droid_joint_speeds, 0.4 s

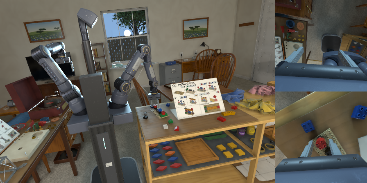R joints 65 23 -12 125 -2 13 -51, 138 -489 53, 0 0 -100, -38 -93 0, 49. L joints -1 -2 9 88 -19 98 8, 352 271 463, 0 0 -100, 0 -100 0, 110. Torso joints 577. Base. Camera -1106 -119 661, 93 -16 -33, -21 -97 -11

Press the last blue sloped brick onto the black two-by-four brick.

[0.04, -0.15, -0.03, -0.31, 0.06, 0.46, 0.05, 0.56, 0.00, 0.00, 0.00, 0.00, 0.00, 0.00, 0.00, 0.00, 0.000, 0.000, 0.000, 0.000]
